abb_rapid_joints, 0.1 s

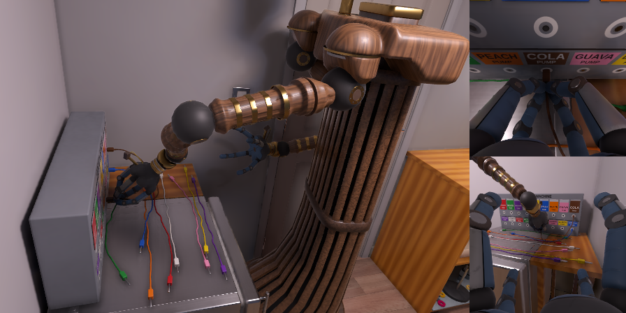R joints 5 -59 10 125 134 -52 3, 317 -181 155, 88 45 17, 44 -59 -68, 195, tips 0 -110 179, 109 0 179, 0 109 179, -109 0 179. L joints 22 83 -128 101 21 -73 -102, 771 92 59, 75 15 -65, 59 -60 54, 3, tips 0 7 174, 11 -6 176, -1 -16 180, -15 0 180. Torso joints 445. Base. Camera 486 1170 810, -11 -88 -45, -99 7 10
T_ROB_R: MoveAbsJ [4.7,-59.1,9.7,125.3,134.2,-51.7,3.2], vmax, fine, tool0;
T_ROB_R: g_MoveTo 195.4;
T_ROB_R: Set_thumb [0.0,-109.6,178.9];
T_ROB_R: Set_index [109.4,0.0,179.0];
T_ROB_R: Set_middle [0.0,109.4,179.0];
T_ROB_R: Set_ring [-109.4,0.0,179.0];
T_ROB_L: MoveAbsJ [22.0,82.9,-128.1,100.5,21.3,-72.9,-102.3], vmax, fine, tool0;
T_ROB_L: g_MoveTo 3.4;
T_ROB_L: Set_thumb [0.0,7.0,174.5];
T_ROB_L: Set_index [11.0,-5.9,176.4];
T_ROB_L: Set_middle [-0.6,-16.0,179.7];
T_ROB_L: Set_ring [-15.2,-0.4,179.5];
Set_torso [444.5];
Set_base [0.0,0.0,0.0];

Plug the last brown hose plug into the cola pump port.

T_ROB_R: MoveAbsJ [4.7,-59.0,9.7,125.4,134.1,-51.5,3.4], vmax, fine, tool0;
T_ROB_L: MoveAbsJ [22.1,82.7,-128.0,98.8,21.0,-71.8,-102.9], vmax, fine, tool0;
T_ROB_L: g_MoveTo 15.4;
T_ROB_L: Set_thumb [0.0,22.9,182.6];
T_ROB_L: Set_index [18.4,3.6,180.6];
T_ROB_L: Set_middle [0.5,-12.4,177.8];
T_ROB_L: Set_ring [-14.4,0.3,178.5];
Set_base [0.0,-0.1,0.0];
